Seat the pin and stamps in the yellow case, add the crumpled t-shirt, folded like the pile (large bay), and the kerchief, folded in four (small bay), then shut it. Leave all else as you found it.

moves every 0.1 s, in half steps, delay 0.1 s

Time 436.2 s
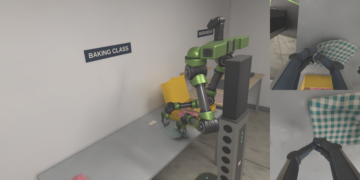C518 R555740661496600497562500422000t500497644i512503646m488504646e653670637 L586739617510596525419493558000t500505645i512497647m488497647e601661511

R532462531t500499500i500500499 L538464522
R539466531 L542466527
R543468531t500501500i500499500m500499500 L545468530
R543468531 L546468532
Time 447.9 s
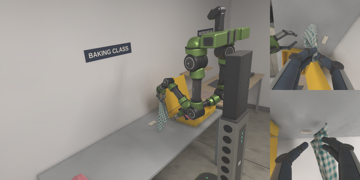C518 R572715650434562543445500416034t500474645i512525647m488525647e680658632 L545665650498595531416481552000t500505645i512497647m488497647e598658559

R473502518t500503499i500498499m500498499
R472502517t500505499i500495499m500496499
R472504517t500497502i500502501m500502501
R472504517
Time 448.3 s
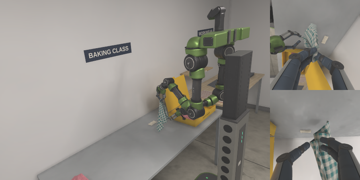C518 R567716653434562543445500416026t500479644i512521646m488521645e675658631 L545665650498595531416481552000t500505645i512497647m488497647e598658559

R474504516
R483502512
hold
hold
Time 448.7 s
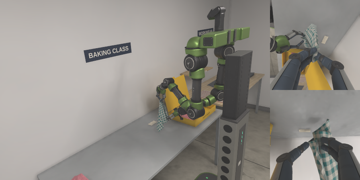C518 R563717655434562543445500416031t500475645i512523646m488523646e672658631 L545665650498595531416481552000t500505645i512497647m488497647e598658559

hold
R499500498t500504500i500496500m500497500
R497500499t500505500i500495500m500496500
R496500499t500505500m500496500
R496500499t500505500i500495500m500496500
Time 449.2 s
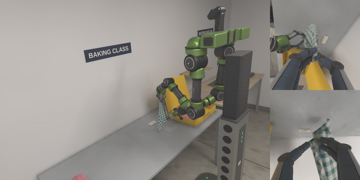C518 R563717655434562543445500416024t500479645i512520646m488521646e671657631 L545665650498595531416481552000t500505645i512497647m488497647e598658559

Rt500505500i500495500m500496500
Rt500505500i500495500m500496500
Rt500505500i500495500m500496500
Rt500505500i500495500m500496500
